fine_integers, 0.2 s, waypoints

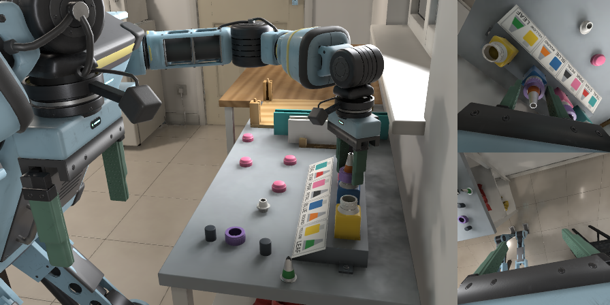R 340 -314 271, 0 0 -100, 0 -100 0, 110. L 613 144 111, 0 -1 -100, -48 88 -1, 48. Base. Camera 581 -666 515, -23 88 -41, 97 23 -5
34048,-31396,27079,-31413,27,2,11000,61340,14415,11127,7790,-30394,190,4829,0,0,0

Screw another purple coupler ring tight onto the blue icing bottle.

34027,-31387,27057,-31413,24,2,11000,61337,14425,11122,14786,-27636,79,4828,3,-4,0
